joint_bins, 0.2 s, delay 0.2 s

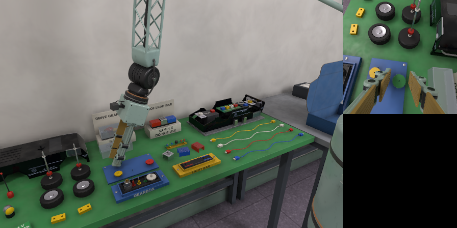R joints -31 57 112 96 22 27, 637 509 849, 0 43 -90, 100 -1 0, 47. Torso joints 262. Camera -132 631 1362, 82 -40 -41, -45 -89 -4

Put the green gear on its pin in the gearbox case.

128 128 128 129 128 127 69 128
